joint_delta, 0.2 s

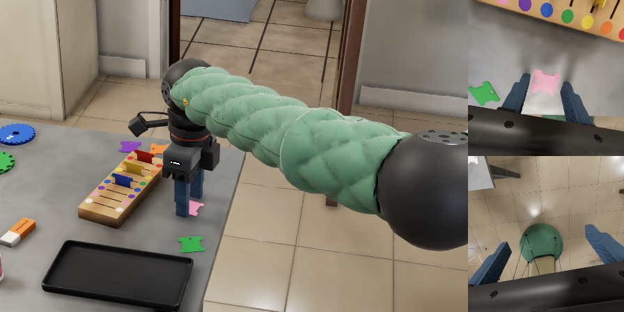R joints 118 52 -93 120 -66 98 -111, 611 -200 300, 0 0 -100, 0 -100 0, 110. L joints 103 39 -110 101 97 -76 42, 793 161 15, 0 0 -100, -30 -95 0, 46. Torso joints 511. Camera 698 1195 772, 2 -84 -54, -100 -6 5

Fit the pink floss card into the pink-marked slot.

L497500499499497502500500
